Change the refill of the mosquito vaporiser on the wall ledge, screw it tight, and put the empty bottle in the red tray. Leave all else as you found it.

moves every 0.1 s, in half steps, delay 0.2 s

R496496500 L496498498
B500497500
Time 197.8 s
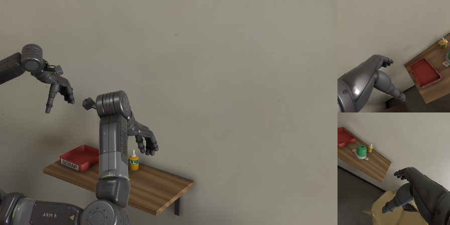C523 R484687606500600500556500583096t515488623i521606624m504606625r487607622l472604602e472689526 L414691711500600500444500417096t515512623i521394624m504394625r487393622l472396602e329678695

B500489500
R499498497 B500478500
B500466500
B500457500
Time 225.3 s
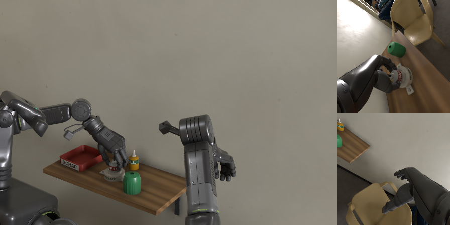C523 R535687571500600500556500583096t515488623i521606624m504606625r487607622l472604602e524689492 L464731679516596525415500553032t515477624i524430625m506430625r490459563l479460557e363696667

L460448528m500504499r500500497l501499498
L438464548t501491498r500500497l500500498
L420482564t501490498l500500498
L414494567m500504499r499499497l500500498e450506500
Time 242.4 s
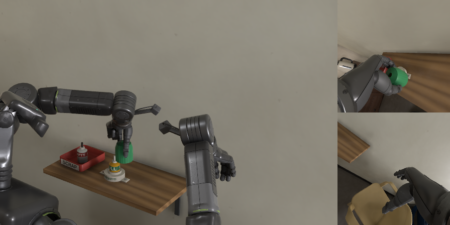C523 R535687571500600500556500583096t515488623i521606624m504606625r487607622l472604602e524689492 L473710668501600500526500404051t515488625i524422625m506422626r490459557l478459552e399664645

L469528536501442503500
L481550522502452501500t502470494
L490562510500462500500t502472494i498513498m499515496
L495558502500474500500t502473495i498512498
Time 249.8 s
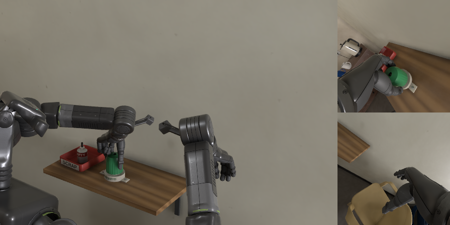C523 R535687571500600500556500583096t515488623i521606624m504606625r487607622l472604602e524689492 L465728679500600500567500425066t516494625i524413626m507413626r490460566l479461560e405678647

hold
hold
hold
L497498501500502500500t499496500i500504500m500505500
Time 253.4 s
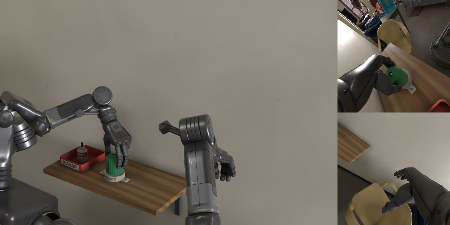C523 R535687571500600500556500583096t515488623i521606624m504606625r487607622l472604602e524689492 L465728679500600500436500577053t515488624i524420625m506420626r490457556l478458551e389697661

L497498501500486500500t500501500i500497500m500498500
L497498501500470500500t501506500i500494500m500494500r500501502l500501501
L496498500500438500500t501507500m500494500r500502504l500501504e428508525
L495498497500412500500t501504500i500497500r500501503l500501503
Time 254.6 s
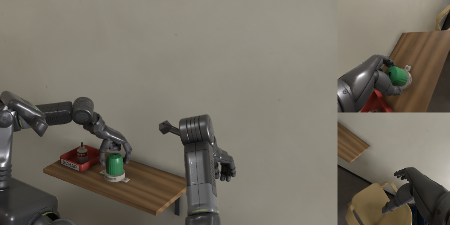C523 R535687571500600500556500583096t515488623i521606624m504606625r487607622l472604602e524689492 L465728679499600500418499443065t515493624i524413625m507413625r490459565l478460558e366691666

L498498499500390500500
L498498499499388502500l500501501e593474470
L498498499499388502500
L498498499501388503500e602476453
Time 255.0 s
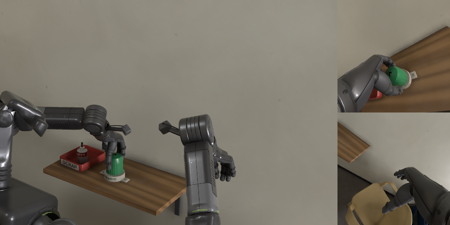C523 R535687571500600500556500583096t515488623i521606624m504606625r487607622l472604602e524689492 L465728679501600499472500404065t515493624i524413625m507413625r490460566l479460559e376687664

L496500498499388502500e602464441
L496496498499386502500e599466430
L496494498500406500500
L497496496500446500500
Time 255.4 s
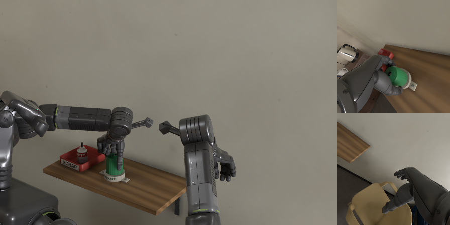C523 R535687571500600500556500583096t515488623i521606624m504606625r487607622l472604602e524689492 L465728679500600500559500419065t515493624i524413625m507413625r490460566l478461560e400679651

hold
hold
hold
Lt500498500i500502500m500502500e503494495
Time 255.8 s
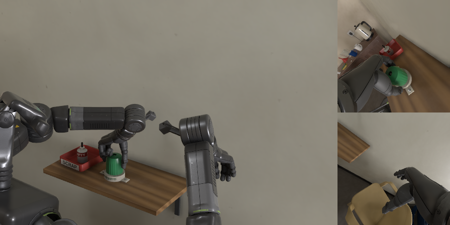C523 R535687571500600500556500583096t515488623i521606624m504606625r487607622l472604602e524689492 L465728679500600500576500435065t515493624i524413625m507413625r490460566l478461560e406681648

L497498501500504500500t500493500i500507500m500507500
L497498501500506500500t500488500i500512500m500512500e499490497
L496498500500510500500t500494500i500507500m500508500e494486499
L496498498500520500500t500492499i500503500m500503499r500499499l501500499e486484504
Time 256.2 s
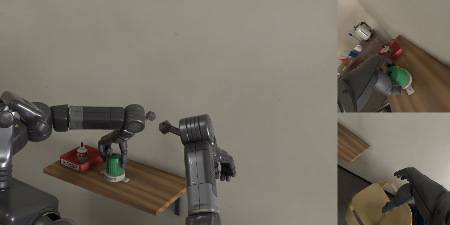C523 R535687571500600500556500583096t515488623i521606624m504606625r487607622l472604602e524689492 L465728679500600500575500434058t515490624i524417625m507417626r490460566l478461560e406680647

L498498499500536500500t501476496i499510499m499509497r500500497l501500497
L498498499501566498500t502461489i498518497m499517494
L497498501501594498500t503460488i498520496m499519494r500500497
L496498500500608500500t503458486i498524495m500523493r500500497l501499497
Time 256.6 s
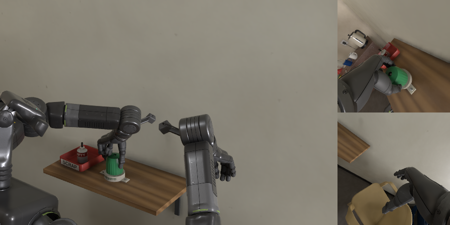C523 R535687571500600500556500583096t515488623i521606624m504606625r487607622l472604602e524689492 L465728679500600500553500415051t515485624i524420626m506420625r490460564l479461558e399675651

L497498501500612500500
L497498501498612499500r500500497
L497498501498612499500t503460487i498522495m500521494r500499497l500500498e407520534
L498498499501608498500t503463489i498520496m500520495l500500498
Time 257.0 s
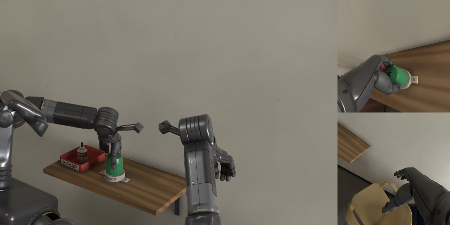C523 R535687571500600500556500583096t515488623i521606624m504606625r487607622l472604602e524689492 L465728679500600500477500403050t515485624i524421625m506420625r490460561l479460555e379676660

L498498499501606498500t502467491i498518497m500517496r500499497l500500498
L498498499500600500500t502469492i499517497m500516496l500499498
L500498500500594500500t502471493i499516497r500499498e471538512
L500498500501588498500t502472494i499515498m500515497
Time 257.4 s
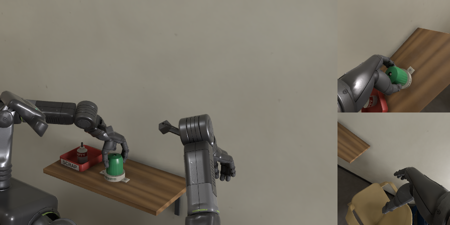C523 R535687571500600500556500583096t515488623i521606624m504606625r487607622l472604602e524689492 L464729679499600500416499446050t515485624i524421625m506420625r490459557l479460552e365683665

L497498501499580497500r500499499l500499499
L497498501500570500500i498514498m500514497r500499499
L498498499500556500500
L498498499501546498500t500468492i498516497m500515496r499499499
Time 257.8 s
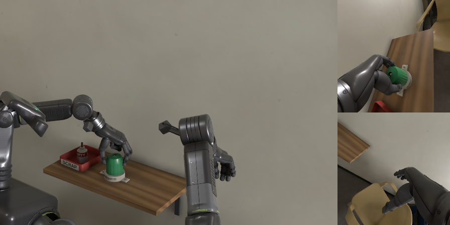C523 R535687571500600500556500583096t515488623i521606624m504606625r487607622l472604602e524689492 L465729679500600500400500500050t517486624i524421625m506421625r490458556l478459551e365691666

L498498499501538498500t499465491i499517497m500516496
L498498499500532500500t499463490i499518497m500516495e522504496
L498498499500530500500
L496498498500528500500t498463490
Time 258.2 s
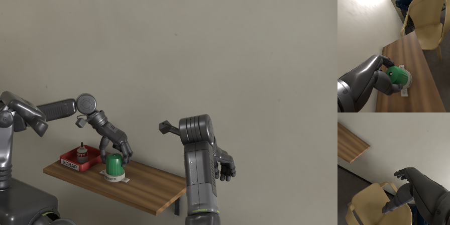C523 R535687571500600500556500583096t515488623i521606624m504606625r487607622l472604602e524689492 L465729679500600500404500528050t518486624i523421625m506422625r490457556l478458551e369694666

L496498498500528500500
L497498496500526500500
L497498496500520500500t493464490m501515496
L496496498500500500500t490464490
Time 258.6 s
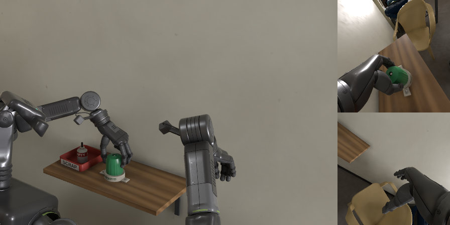C523 R535687571500600500556500583096t515488623i521606624m504606625r487607622l472604602e524689492 L465729680500600500410500544049t523486624i522421625m505423625r490457556l478458551e374695665

Lt488464490
hold
Lt488464490
hold
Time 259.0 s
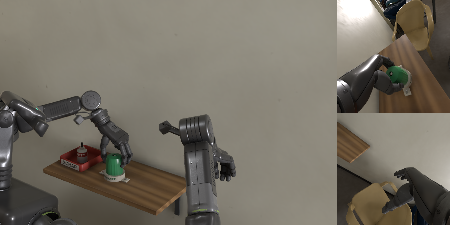C523 R535687571500600500556500583096t515488623i521606624m504606625r487607622l472604602e524689492 L465729679500600500410500543050t522486624i522421626m505422625r490457556l478458551e374695666

Lt490465490i500518497m501514496
Lt494483497i501509499m501507498
L496498498500502500500t501500500i500499500m500500501
L496498498500500500500t500501500m500499500
L496496498500498500500t500501500i500498500m500498500
Lt499501500i500498500m500498499
L497494501501498498500t500503500i500497500m500497500
L497478501501496498500t496509500i500492500m501492500r500501502l500501501
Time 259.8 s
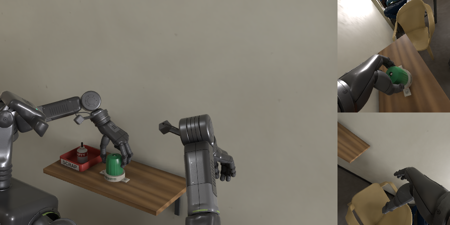C523 R535687571500600500556500583096t515488623i521606624m504606625r487607622l472604602e524689492 L465728679500600500409500541054t523489624i522418626m505420626r490457556l478458551e373694666

L496456500500492500500t495512500i501487500m501487500r500502506l501502505
L494432499500484500500t494512500i501487500m501487500r500501505l500501504
L490414497500478500500i501493500m501491500r500501507l501501503e488450493
L478416495500472500500l501502503
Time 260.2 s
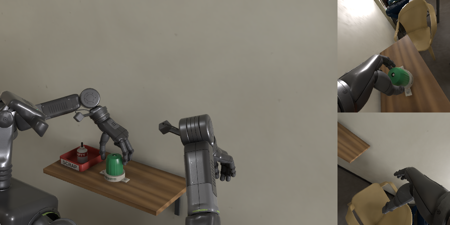C523 R535687571500600500556500583096t515488623i521606624m504606625r487607622l472604602e524689492 L465724679500600500408500539070t520496625i523410626m505413626r490459558l478460552e373693665

L464434492500466500500t499500500r500501504l501502503
L456452490500464500500r500500502
L455460492501466498500t499499500
L464468492500472500500r500500501l500499501
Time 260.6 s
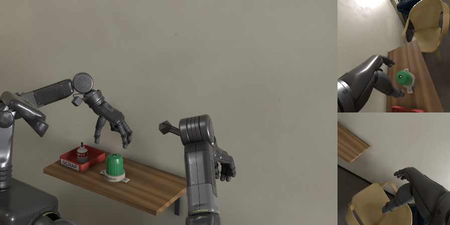C523 R535687571500600500556500583096t515488623i521606624m504606625r487607622l472604602e524689492 L461709678500600500402500520085t516503625i524403626m506404626r490460564l479462557e367683665

L472474494500478500500
L482482495500486500500
Ll500500501
hold
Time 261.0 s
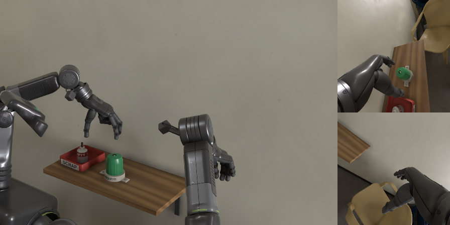C523 R535687571500600500556500583096t515488623i521606624m504606625r487607622l472604602e524689492 L454702677500600501400500499084t515503625i524403626m506404626r490460566l478461559e357679664

hold
L496498498
hold
hold
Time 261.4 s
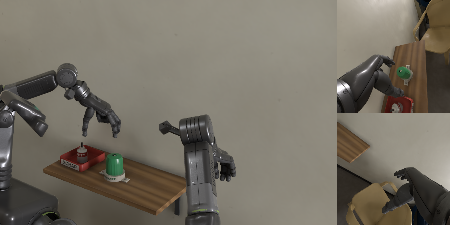C523 R535687571500600500556500583096t515488623i521606624m504606625r487607622l472604602e524689492 L453701677500600501400500496084t515503625i524403626m506404626r490460566l478461559e356678664

hold
hold
hold
hold
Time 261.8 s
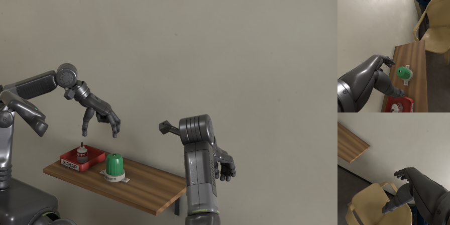C523 R535687571500600500556500583096t515488623i521606624m504606625r487607622l472604602e524689492 L453701677500600501400500496084t515503625i524403626m506404626r490460566l478461559e356678664

hold
hold
hold
hold
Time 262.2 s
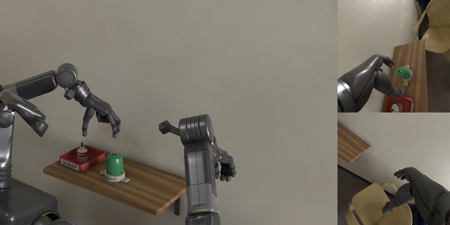C523 R535687571500600500556500583096t515488623i521606624m504606625r487607622l472604602e524689492 L453701677500600501400500496084t515503625i524403626m506404626r490460566l478461559e356678664

done
